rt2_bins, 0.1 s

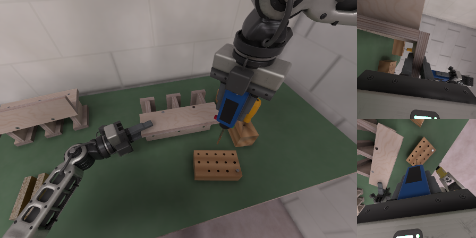R 349 -114 292, 1 1 -100, -59 -80 -1, 42. L 414 98 139, 51 -86 0, 0 0 100, 18. Base. Head 0 50. Camera 117 0 534, 64 1 -77, 1 -100 0

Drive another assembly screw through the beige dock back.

0 119 116 117 127 128 118 181 128 128 128 128 128 128 255 128 128 128 128 128
